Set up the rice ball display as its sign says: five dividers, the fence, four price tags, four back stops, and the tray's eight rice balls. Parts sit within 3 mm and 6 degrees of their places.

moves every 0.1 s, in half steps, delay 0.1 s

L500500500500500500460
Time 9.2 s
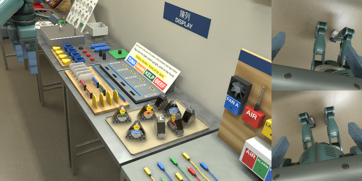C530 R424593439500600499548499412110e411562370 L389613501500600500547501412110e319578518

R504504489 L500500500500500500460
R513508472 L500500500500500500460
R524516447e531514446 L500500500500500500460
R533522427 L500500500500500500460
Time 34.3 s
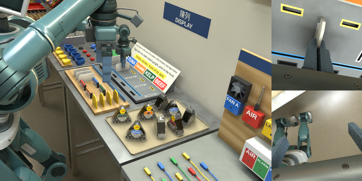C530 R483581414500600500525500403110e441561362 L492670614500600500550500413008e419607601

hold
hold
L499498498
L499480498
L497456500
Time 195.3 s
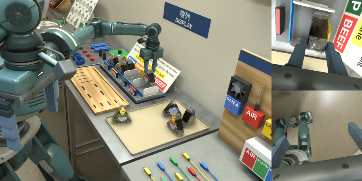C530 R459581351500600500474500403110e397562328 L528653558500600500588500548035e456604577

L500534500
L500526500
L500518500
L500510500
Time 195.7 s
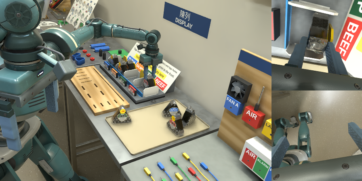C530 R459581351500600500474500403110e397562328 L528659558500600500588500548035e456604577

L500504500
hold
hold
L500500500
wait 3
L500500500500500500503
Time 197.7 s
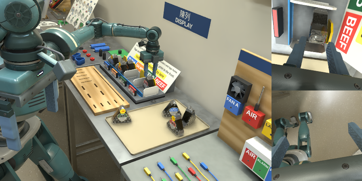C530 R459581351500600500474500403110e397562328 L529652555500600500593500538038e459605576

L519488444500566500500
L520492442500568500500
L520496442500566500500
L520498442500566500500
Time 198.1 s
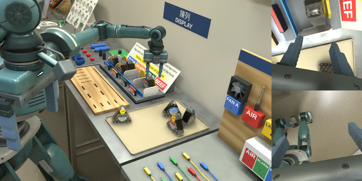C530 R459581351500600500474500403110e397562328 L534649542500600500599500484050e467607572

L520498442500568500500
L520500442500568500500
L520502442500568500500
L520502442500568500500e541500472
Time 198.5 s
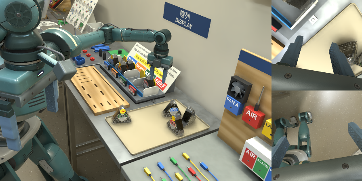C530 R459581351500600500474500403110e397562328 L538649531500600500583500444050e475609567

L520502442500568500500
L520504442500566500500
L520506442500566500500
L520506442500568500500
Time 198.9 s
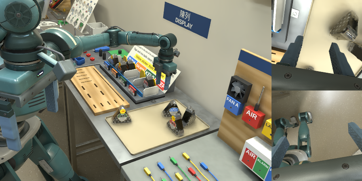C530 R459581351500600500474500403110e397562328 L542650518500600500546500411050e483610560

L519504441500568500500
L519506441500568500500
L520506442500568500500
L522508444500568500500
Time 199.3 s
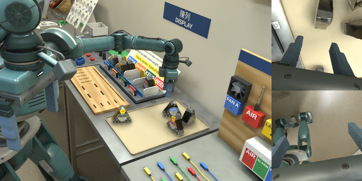C530 R459581351500600500474500403110e397562328 L546651506500600500497500400050e491611552

L520508442500568500500
L519508441500568500500e527496460
L520510442500566500500
L519510444499566498500
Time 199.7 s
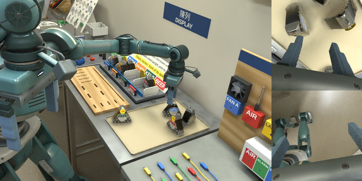C530 R459581351500600500474500403110e397562328 L550652494499600501450500414050e497611542

L517512448499562498500
L516512453500554500500
L514512466500540500500
L508510478500526500500
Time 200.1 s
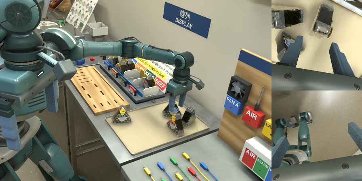C530 R459581351500600500474500403110e397562328 L554655483500600500418500442050e502612534

L502508490500514500500
hold
hold
hold
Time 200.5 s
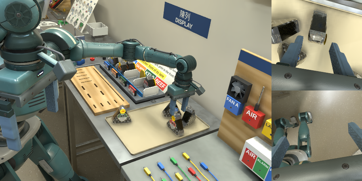C530 R459581351500600500474500403110e397562328 L555656481500600500413500450050e502612533

L503510500500500500497
L503522500
L500530500500498500497
L500530500
L500524500
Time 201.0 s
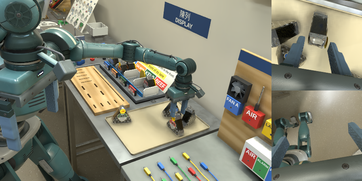C530 R459581351500600500474500403110e397562328 L555661481500600500414500449044e502615533

L500514500
L500506500
hold
hold
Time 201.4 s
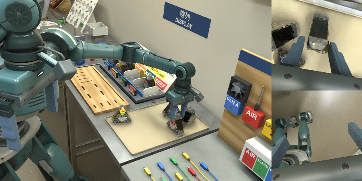C530 R459581351500600500474500403110e397562328 L555663481500600500414500449044e502616533

L500500500500500500497
hold
L500500500500500500497
hold
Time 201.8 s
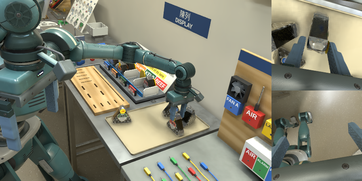C530 R459581351500600500474500403110e397562328 L555663481500600500414500449037e502616533

L500500500500500500497
hold
L500500500500500500497
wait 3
L500480500
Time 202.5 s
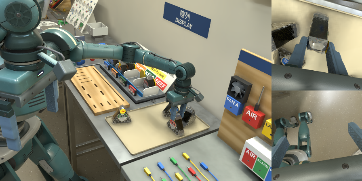C530 R459581351500600500474500403110e397562328 L555663481500600500414500449035e502616533

L500458503
L493428511
L486410524e493460523
Re495494504 L473414555e479462550
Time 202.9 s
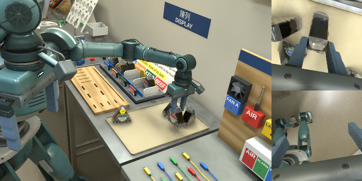C530 R459581351500600500474500403110e397562328 L554650483500600500414500449035e501610535

L457432584e459474577
L446454602
L443470608498502501500
L443484611
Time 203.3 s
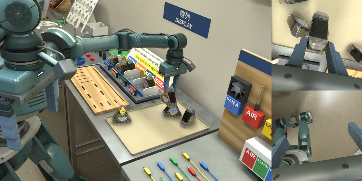C530 R459581351500600500474500403110e396561329 L543639503500600500414500450035e491606552

L443490611
L441496612
L443500611
L441506609
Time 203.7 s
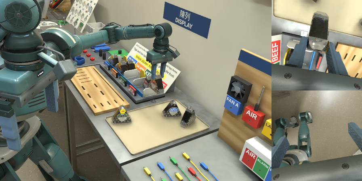C530 R459581351500600500474500403110e396561329 L531638527500600499413500450035e473605569

L443508608
L449512596
L457514581502502499500
L470514558
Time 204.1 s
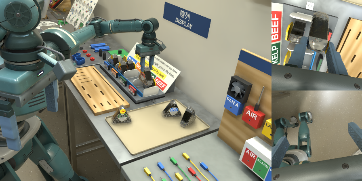C530 R459581351500600500474500403110e396561329 L520641547500600500413500450035e454603578

L482512535
L491508515
hold
L500498500
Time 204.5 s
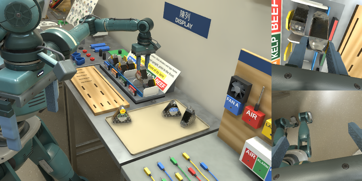C530 R459581351500600500474500403110e396561329 L518643552500600500413500451035e449602579

hold
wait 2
L502510499
L502522499
L500536500
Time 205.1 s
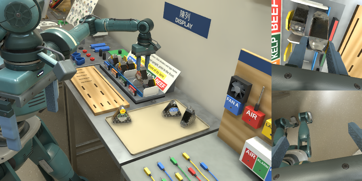C530 R459581351500600500474500403110e396561329 L518645552500600500413500451035e449602579

L498546501
L498550501
L501546502
L501534502
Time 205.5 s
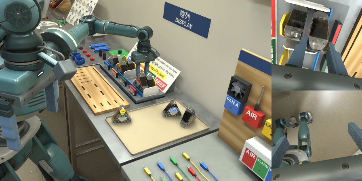C530 R459581351500600500474500403110e396561329 L518655552500600500413500451035e448601579

L501524502
L500518500
L502512499
hold
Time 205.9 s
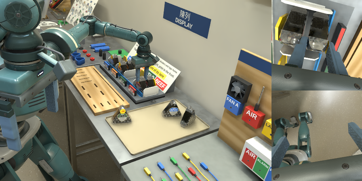C530 R459581351500600500474500403110e396561329 L518659552500600500413500451035e448602579

L500502500
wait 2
L500498500
L498494501
L498498501
L500504500
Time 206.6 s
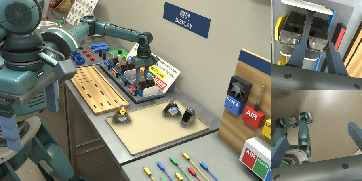C530 R459581351500600500474500403110e396561329 L518659552500600500413500451035e448601579

hold
hold
L500502500500500503503
hold
L500502500500500500500
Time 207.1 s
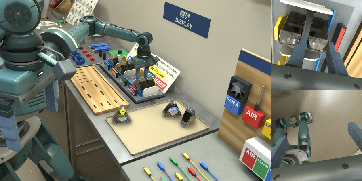C530 R459581351500600500474500403110e396561329 L518659552499600500413499451038e449602579

hold
hold
hold
L500498500
L500486500
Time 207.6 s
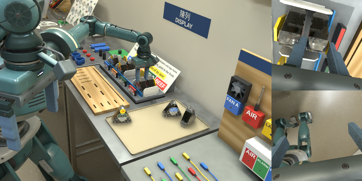C530 R459581351500600500474500403110e396561329 L518660552500600500413500451038e448602579

L500470500
L499458498
L502456496500498500500
L516460482500486500500
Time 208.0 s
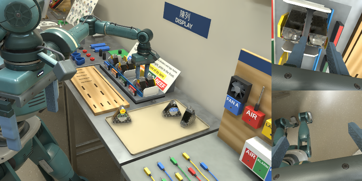C530 R459581351500600500474500403110e396561329 L518652552500600500413500450038e449601579

L534470462500470500500
L550484441500454500500
L560496428500444500512
L564504423500440500500e586516464
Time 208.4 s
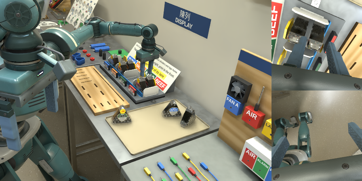C530 R459581351500600500474500403110e396561329 L528648541500600500432500427042e462605575

L565508422500438500500e586510456
L567512420500436500500
L565516422500436500500
L562520424500440500500
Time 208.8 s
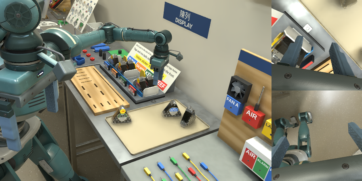C530 R459581351500600500474500403110e396561329 L542650524499600500472500404050e480608564

L559520429502444499500
L552520440502452499500
L541518452499460498500
L526518469499474498500
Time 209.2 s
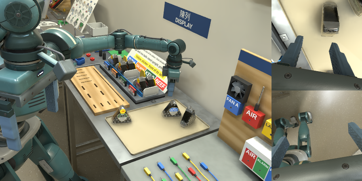C530 R459581351500600500474500403110e396561329 L552653512499600501504501400050e491610552

L516514482499484498500
L508508491
hold
hold
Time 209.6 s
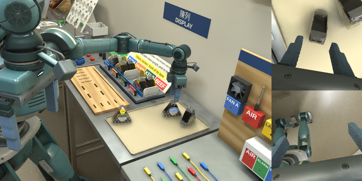C530 R459581351500600500474500403110e396561329 L555656508500600500515500401050e493611549

hold
L500512500500500500497
L500522500
L500530500
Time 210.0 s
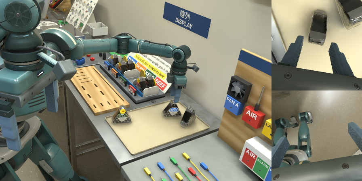C530 R459581351500600500474500403110e396561329 L555658508500600500515500401047e493612549

L500530500500500500497
L500524500
L500516500
hold
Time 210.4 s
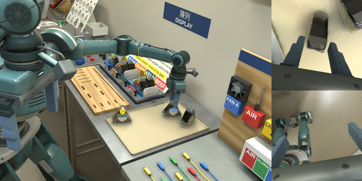C530 R459581351500600500474500403110e396561329 L555663508500600500515500401044e492614549

hold
L500500500502500499497
hold
L500500500500500500497
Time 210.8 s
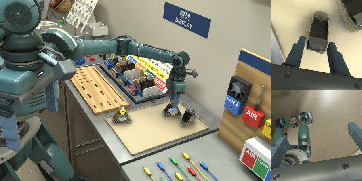C530 R459581351500600500474500403110e396561329 L555664508500600500515500401041e492614549

hold
L500500500500500500497
hold
L500500500500500500497
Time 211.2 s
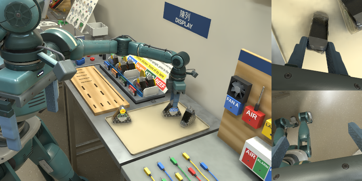C530 R459581351500600500474500403110e396561329 L555664508500600500515500401035e492614549

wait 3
L500480503
L498458507500502500500
L488430523500508500500
L474418544500514500500
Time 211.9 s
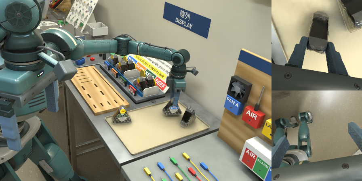C530 R459581351500600500474500403110e396561329 L554658509500600500514500401035e492612551

L463418569500520500500e458468550
L453430585500524500500e448468557
L447446597500528500500
L444456602498530501500
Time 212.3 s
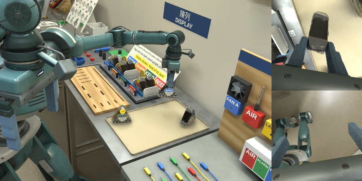C530 R459581351500600500474500404110e396561329 L546642525501600500498500400035e481606563

L442462603500530503500
L441470605501530502500
L442476606500532500500
L441478609500532500500
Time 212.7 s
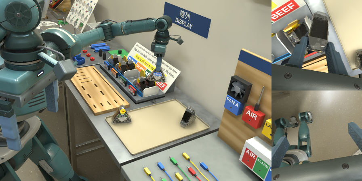C530 R459581351500600500474500403110e396561329 L533635547500600500476500403035e465603573

L440482607500532500500
L440486607501532502500
L439488609501532502500
L439490609500532500500
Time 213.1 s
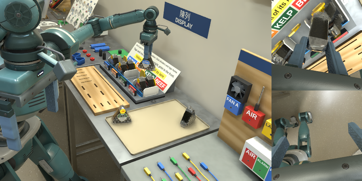C530 R459581351500600500474500403110e396561329 L521631570500600499454499411035e449602579

L440494607502532499500
L441496609502532499500e451502509
L441500609500532500500
L441504609500532500500e463490502
